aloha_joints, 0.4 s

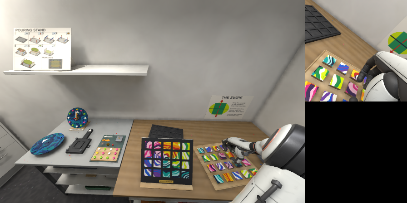R joints 55 20 111 38 51 -109, 474 -360 109, -1 5 -100, 100 9 0, 25, tips 23 34 156, 24 98 155, 9 62 104, -14 57 93, -31 56 84. Torso joints 500. Base. Camera 31 157 792, 87 2 -50, 3 -100 0
[0.958, 0.352, 1.934, 0.669, 0.882, -1.909, 0.18, 0.023, 0.034, 0.156, 0.024, 0.098, 0.155, 0.009, 0.062, 0.104, -0.014, 0.057, 0.093, -0.031, 0.056, 0.084, 0.500, 0.000, 0.000, 0.000]

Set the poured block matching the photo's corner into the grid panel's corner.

[0.932, 0.458, 1.875, 0.730, 0.846, -1.951, 0.20, 0.024, 0.033, 0.154, 0.024, 0.100, 0.156, 0.009, 0.062, 0.105, -0.014, 0.057, 0.094, -0.030, 0.056, 0.085, 0.500, 0.000, 0.000, 0.000]
